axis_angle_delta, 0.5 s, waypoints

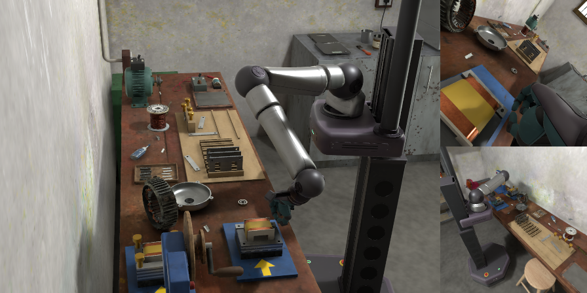R 265 322 56, 2 -4 -100, 41 -91 4, 0, tips 18 38 106, 19 56 108, 6 43 75, -10 40 66, -21 39 60. Base. Camera 387 1650 994, 4 -89 -46, -100 -5 2

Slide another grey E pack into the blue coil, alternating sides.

position: 3.2 -1.8 0.2; rotation: 0.00 0.00 1.00 47.1; thumb: 0.0 0.0 0.0; index: -0.1 0.0 0.0; middle: 0.0 0.0 0.0; ring: 0.0 0.0 -0.1; little: 0.0 0.0 -0.1
base: 0.0 0.0 0.0
